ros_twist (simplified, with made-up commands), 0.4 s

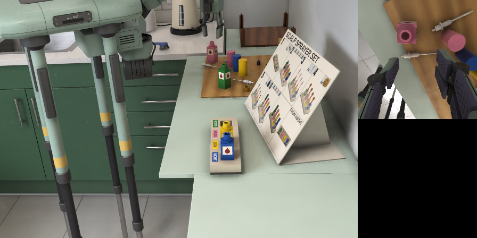R 613 119 1054, -1 -1 -100, 62 -79 0, 54. Base. Camera -245 -1577 1585, 33 83 -44, 91 -40 -7

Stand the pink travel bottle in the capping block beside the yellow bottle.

twist: {linear: {x: 0.029, y: 0.063, z: -0.053}, angular: {x: 0.00, y: -0.01, z: -0.04}}
gripper: {position: 0.054}
cmd_vel: {linear: {x: 0.000, y: 0.000}, angular: {z: 0.000}}
